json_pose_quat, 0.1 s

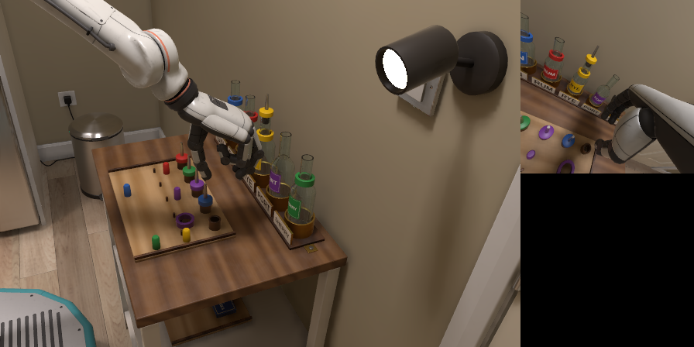R 641 -192 151, 0 0 -100, 99 -14 0, 47, tips 21 32 177, 34 100 178, 9 101 178, -14 57 94, -30 56 85. Base. Camera 364 -945 690, 36 75 -56, 91 -40 5
{"arm": {"position": [0.641, -0.192, 0.151], "rotation": [0.002, 0.755, 0.655, 0.002], "gripper": 0.047, "thumb": [0.021, 0.032, 0.177], "index": [0.034, 0.100, 0.178], "middle": [0.009, 0.101, 0.178], "ring": [-0.014, 0.057, 0.094], "little": [-0.030, 0.056, 0.085]}, "base": [0.000, 0.000, 0.000]}

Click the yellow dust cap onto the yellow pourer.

{"arm": {"position": [0.620, -0.199, 0.138], "rotation": [0.001, 0.729, 0.684, 0.001], "thumb": [0.021, 0.032, 0.176], "middle": [0.008, 0.101, 0.177], "ring": [-0.014, 0.057, 0.093], "little": [-0.030, 0.056, 0.084]}}
